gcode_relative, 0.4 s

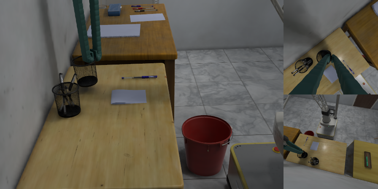R 951 -84 134, 0 0 -100, -71 -71 0, 5. Camera 747 1147 637, 1 -87 -49, -100 1 -4

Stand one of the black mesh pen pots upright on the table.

G91 G1 X-27.5 Y13.8 Z2.7 A0.1 B-0.1 C0.0 S0.0
